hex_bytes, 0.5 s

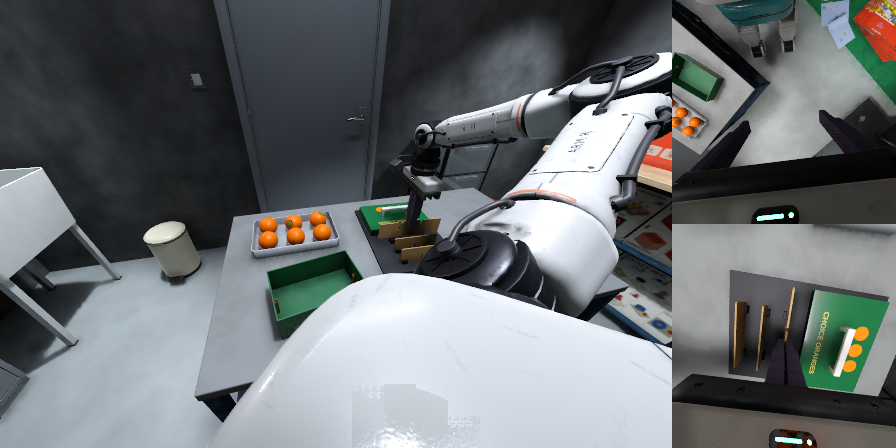R 225 403 565, 0 100 0, -18 0 98, 2. L -352 36 30, 0 100 0, -43 0 -90, 128. Base. Head -64 35. Camera 476, 0 58 81, 100 0 0

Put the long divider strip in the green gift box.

A426CC4C87FF800750FF8800800800800800800000800800800800800
